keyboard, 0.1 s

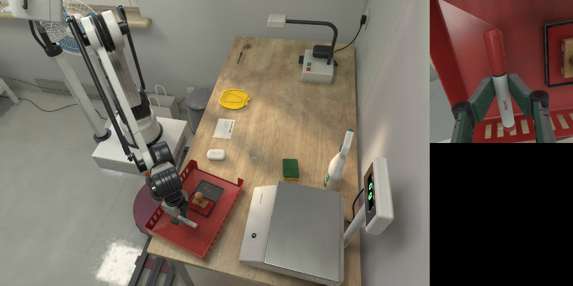R -201 986 466, 0 100 0, 48 0 88, 16. Base. Camera 1077, -6 77 64, 100 8 0

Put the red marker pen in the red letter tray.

> f2 x16
